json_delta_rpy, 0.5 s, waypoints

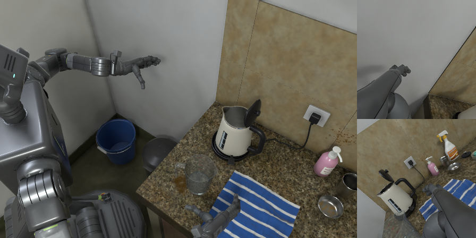R 473 -344 176, 18 93 -31, 98 -19 0, 96, tips 15 -36 106, 21 130 106, 4 130 108, -12 131 104, -30 124 85. L 480 216 246, 63 -57 -53, -67 -74 0, 96, tips 15 36 106, 21 -129 107, 4 -130 108, -13 -131 104, -30 -124 85. Camera 227 -681 1139, 23 57 -79, 92 -39 -1

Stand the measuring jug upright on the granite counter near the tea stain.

{"done": true}
